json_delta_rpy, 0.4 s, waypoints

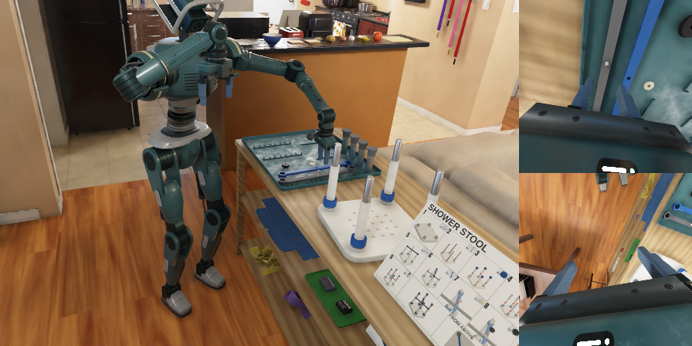R 377 -178 478, 0 0 -100, 0 100 0, 110. L 512 362 99, 2 5 -100, -85 52 0, 44. Base. Camera 1299 -1109 909, -54 69 -48, 77 63 4

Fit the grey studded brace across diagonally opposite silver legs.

{"right": {"position": {"x": 0.0, "y": 0.0, "z": -0.1}}, "left": {"position": {"x": 5.5, "y": 3.3, "z": -75.5}, "rotation": {"roll": -0.7, "pitch": 0.9, "yaw": 0.5}}, "base": {"forward": 0.2, "left": -0.1, "turn_left": 0.0}}
